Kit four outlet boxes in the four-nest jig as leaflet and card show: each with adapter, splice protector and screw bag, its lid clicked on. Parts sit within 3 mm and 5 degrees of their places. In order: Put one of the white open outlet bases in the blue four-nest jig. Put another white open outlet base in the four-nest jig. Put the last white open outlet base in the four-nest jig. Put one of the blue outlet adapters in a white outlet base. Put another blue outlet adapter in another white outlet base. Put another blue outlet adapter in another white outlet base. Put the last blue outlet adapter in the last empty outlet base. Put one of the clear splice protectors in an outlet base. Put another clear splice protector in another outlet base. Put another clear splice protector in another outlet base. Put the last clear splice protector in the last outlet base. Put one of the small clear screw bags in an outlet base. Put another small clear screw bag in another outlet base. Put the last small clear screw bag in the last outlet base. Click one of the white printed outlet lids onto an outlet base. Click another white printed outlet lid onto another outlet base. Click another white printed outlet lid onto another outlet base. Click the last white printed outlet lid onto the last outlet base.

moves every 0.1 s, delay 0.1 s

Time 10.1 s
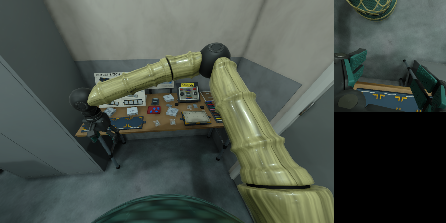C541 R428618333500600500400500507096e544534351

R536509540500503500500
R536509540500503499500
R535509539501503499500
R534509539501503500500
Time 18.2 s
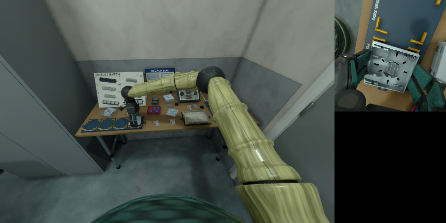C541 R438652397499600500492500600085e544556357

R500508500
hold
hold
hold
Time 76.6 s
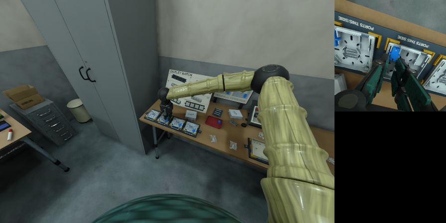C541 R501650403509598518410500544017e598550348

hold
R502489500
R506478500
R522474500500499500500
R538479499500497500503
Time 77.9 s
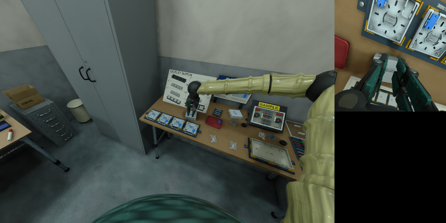C541 R550639403507598520406500534020e638547323

R554500501500497500500e534510470
R554500500500497499500e532511470
R553499500500497499500
R553500500500497500500
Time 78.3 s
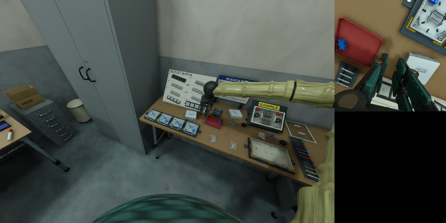C541 R574639403506598520405500530020e652552310

R551502501500497500500
R549505501500497499500
R544510500500497499500
R537515500500497500500
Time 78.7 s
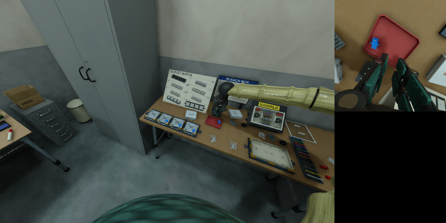C541 R595642404505598520403500525020e661556299

R525519500
R513520500
R504513500
hold
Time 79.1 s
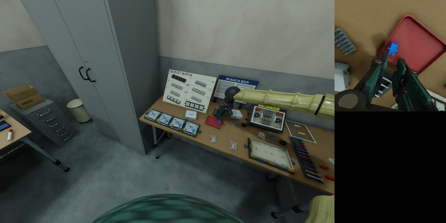C541 R602649404504598520403500523020e664559296

R499499499
hold
R499501500
R500505500
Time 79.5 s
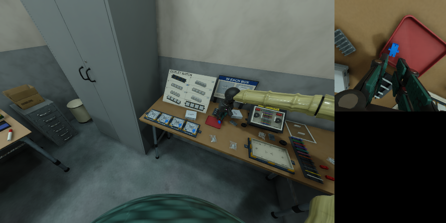C541 R602649404505598520403500524020e664559296

R501509499e502507499
R501509499
R501508499
hold
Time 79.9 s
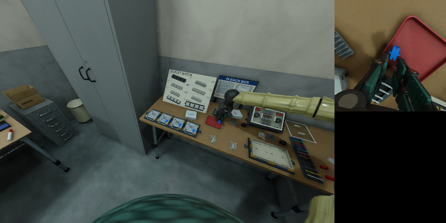C541 R603653404505598520403500524020e664561297

R499502500500499499500
hold
R500502500500500500500
R500501499500500500488
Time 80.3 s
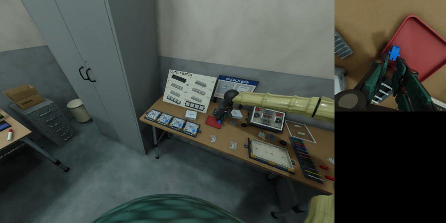C541 R603653404505598520403501523020e664561297

R500501499500500500500
hold
hold
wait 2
R499487500
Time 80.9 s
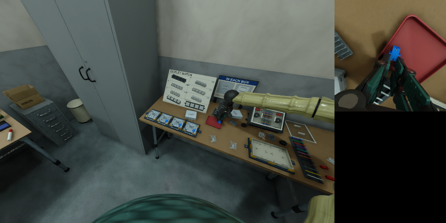C541 R603654403505598520403500523012e664561297

R495475500
R482467502500501500500
R468468503500502500500
R455476505500503500500
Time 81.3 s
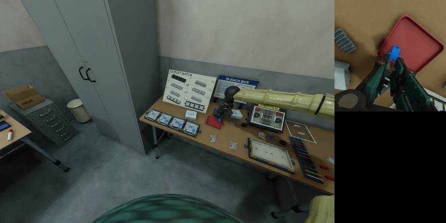C541 R598643404505598520403500524012e662556299

R448487504499503500500
R444495505499503500500e473490533
R444498506500503500500e471494534
R444500505500503500500
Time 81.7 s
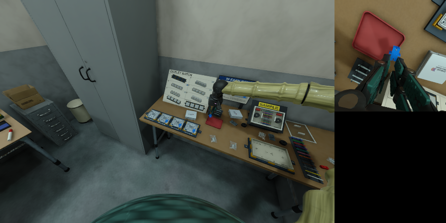C541 R576638406506598519404501529012e650551312

R444499505500503500500
R445499505500503500500
R444499505500503500500
R444500505500503501500
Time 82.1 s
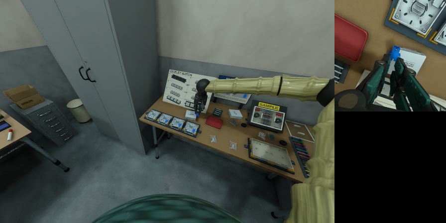C541 R552638409508598519406501533012e635547326

R444500505501503501500e460498529
R445500505501503500500e460499527
R445500505500503500500e458499526
R444499505500503500500e455498525
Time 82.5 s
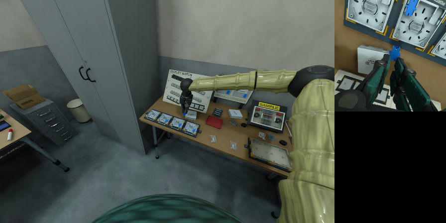C541 R528638411509598519407501538012e617546338

R444500504500503500500e455500523
R445499505501503500500
R445500506501503501500
R446501505500503501500
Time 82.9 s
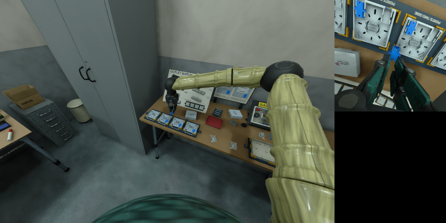C541 R505638413510598518409501542012e596546348

R448503504500503500500
R451507504501503500500
R457512504
R470518503500501501500
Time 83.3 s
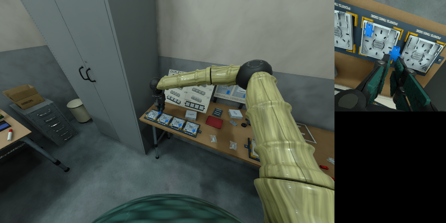C541 R483640415511598518411501546012e577548354

R484520501500501501500
R495513500
R499504500
hold
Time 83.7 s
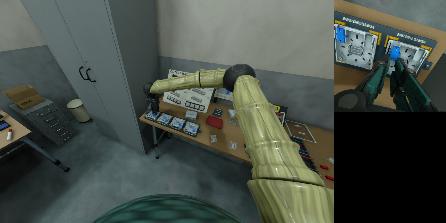C541 R476647416510598518412501547012e573552355

hold
R501504499
R502507499500501500500
R502508499
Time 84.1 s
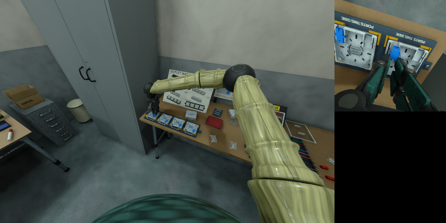C541 R477648416510598518412500547012e573552355

R501506500
R500504500
hold
hold
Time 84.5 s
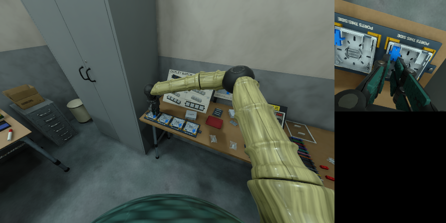C541 R477650416510598518412500548012e573553355

R500500500500500500510
R500500500500500500504
hold
hold
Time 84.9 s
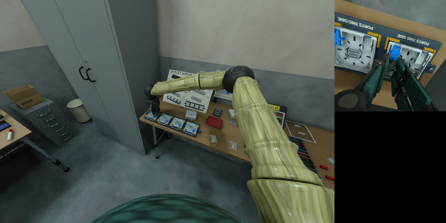C541 R477650416510598518412500548016e573553355

hold
hold
R501489500
R505478499
R519472499501500499500
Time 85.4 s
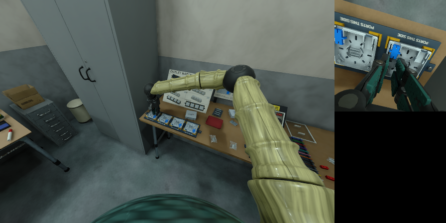C541 R478645416510598518412500548016e574551354

R535475499501501499533
R546482499
R551491498e545496487
R553496499500500499500
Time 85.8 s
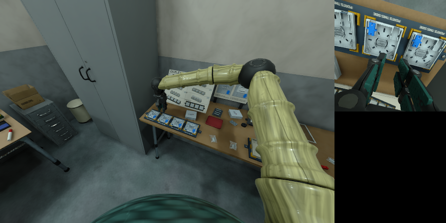C541 R496638415511598519412500548049e591545350

R552499499501500499500
R553500498501501499500
R553499498
R553499498
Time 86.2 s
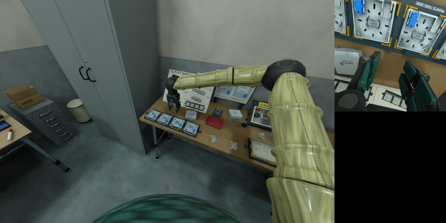C541 R519637415512597520413500549049e609544342

R553500498501501499500
R553500499e539503478
R553500499e538505477
R553500499e536504476
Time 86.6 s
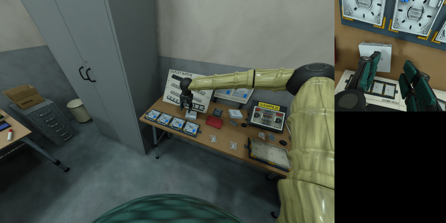C541 R542638414512597521413500550049e626545332

R553499498501500499500e534504475
R553499499501501499500e534506474
R552500500501501499500
R553500501
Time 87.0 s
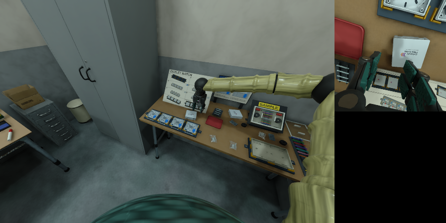C541 R565637413513597522413500550049e641548321

R553499501501501499500
R553499502501501499500
R553500504
R552500507501501499500
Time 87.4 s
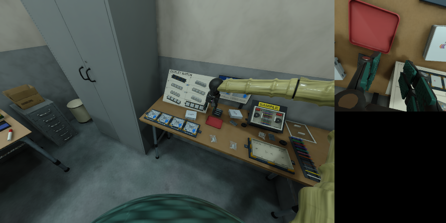C541 R588637415514596523414500551049e652550310

R551499509e518508480
R550499514502501499500e514510485
R546500521
R534501533
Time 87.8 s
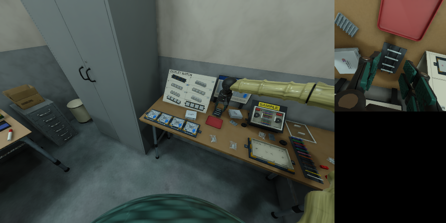C541 R609637421514596525414500552049e657553304

R519503542501500498500
R508511542
R502519535502501499500
R500523522
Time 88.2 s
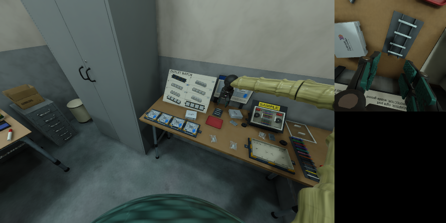C541 R616642437516595525415500552049e650555314

R499522510
R498513503
R498504500
hold
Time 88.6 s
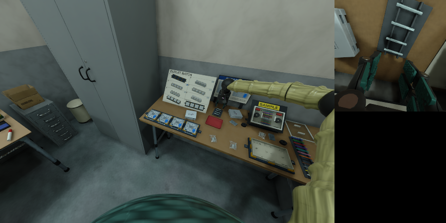C541 R616648440516595526415500552049e647558317

hold
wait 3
R498499500
hold
R499499500
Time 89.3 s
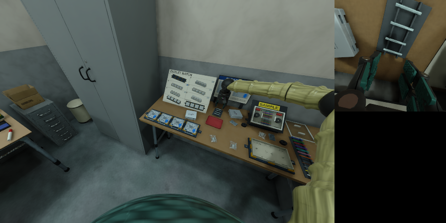C541 R615648440516595526415500552049e647558317

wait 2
R501504498500501500500
R502508496499503500500
R501509496
R499506499
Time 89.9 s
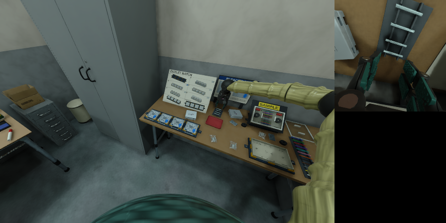C541 R616650439517595525416500555049e647559318

R499503500
hold
hold
R499499500500500500486
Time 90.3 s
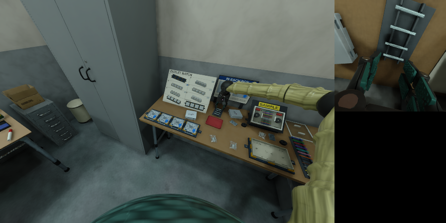C541 R616652439517595525416500555049e647559318

hold
hold
R500499499500500500493
hold
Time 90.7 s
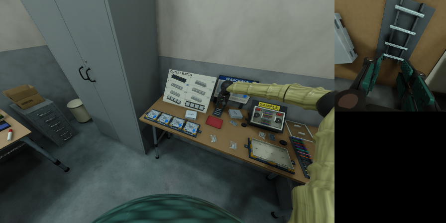C541 R616652439517595525416500555039e647559318

hold
R499500500501500500504
hold
hold
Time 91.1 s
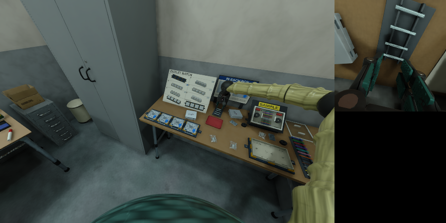C541 R616652439517595526416500555039e648559318

hold
hold
R499488499
R497477497
R488469487500499500500e507489490
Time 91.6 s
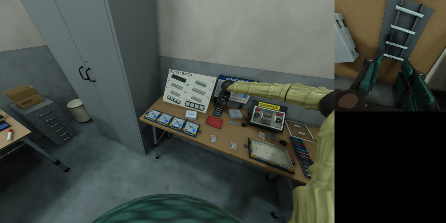C541 R615647438516595526416499555039e648557316

R478472475e510489486
R470482468499499499500
R464493464499498500500
R460500464499498500500
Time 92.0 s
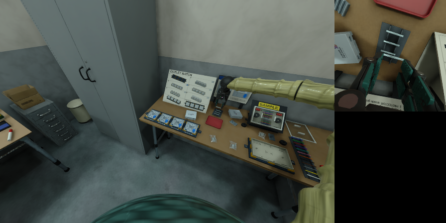C541 R604639426516595527415500553039e652553311

R458501466499498500500
R455500468499498500500
R454500469499498500500e496495503
R455500469499498500500e495497505
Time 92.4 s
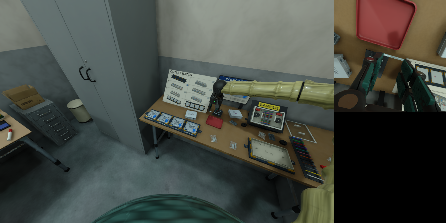C541 R586639412516595527414500550039e652550310

R454500470500498501500
R454500471500498501500
R454500471499498500500
R454502471499498500500
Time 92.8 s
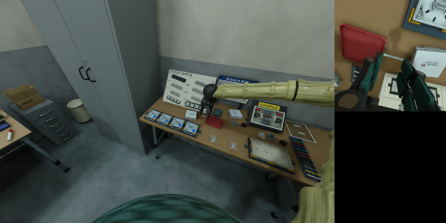C541 R566639400515595528412500548039e647547314

R456504473e483495516
R460507475499498500500e485501516
R465511478e485502516
R475516485500499501500
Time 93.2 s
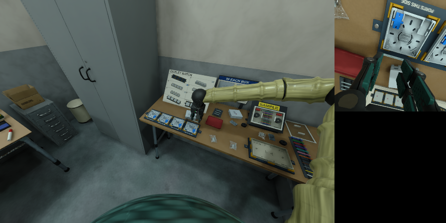C541 R549642389515595527411501546039e640546321

R485518490
R494512496
hold
hold
